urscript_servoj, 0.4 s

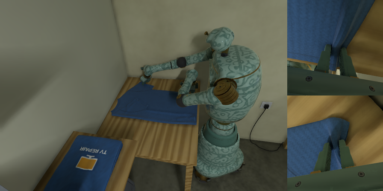R joints 70 13 -53 40 53 -82 77, 711 -264 17, 38 -22 -90, -50 -86 0, 18. L joints 61 -15 -91 91 99 -120 145, 248 -151 15, -9 0 -100, 0 -100 0, 18. Torso joints 298. Base. Camera 238 1051 1042, 27 -72 -64, -96 -25 -12
servoj([1.2273, 0.2289, -0.9321, 0.6933, 0.9305, -1.4322, 1.3524]) # right
rq_move(212) # right
servoj([1.0710, -0.2588, -1.5933, 1.5800, 1.7350, -2.0939, 2.5273]) # left
rq_move(213) # left
set_torso([0.298])
set_base([0.000, 0.000, 0.0000])

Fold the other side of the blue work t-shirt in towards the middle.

servoj([1.2410, 0.1988, -0.9375, 0.6371, 0.9196, -1.4009, 1.3344]) # right
rq_move(239) # right
servoj([1.0719, -0.2388, -1.5954, 1.5952, 1.7436, -2.0932, 2.5257]) # left
rq_move(240) # left
set_base([0.000, 0.000, 0.0002])
